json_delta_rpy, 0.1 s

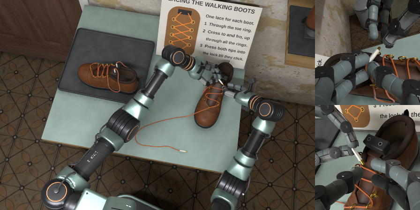R 721 -133 930, 39 70 -60, 60 -69 -41, 9, tips 0 -14 146, 12 12 147, -12 12 147. L 742 -74 935, 24 -74 -63, -95 -5 -31, 0, tips 0 7 145, 12 -6 147, -12 -5 147. Base. Camera 100 -89 2144, 33 14 -93, 41 -91 1

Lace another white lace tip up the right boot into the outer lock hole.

{"right": {"position": {"x": -1.5, "y": -1.9, "z": 0.8}}, "left": {"position": {"x": -0.8, "y": 1.0, "z": 2.0}, "rotation": {"roll": -1.1, "pitch": 1.3, "yaw": 0.5}}}
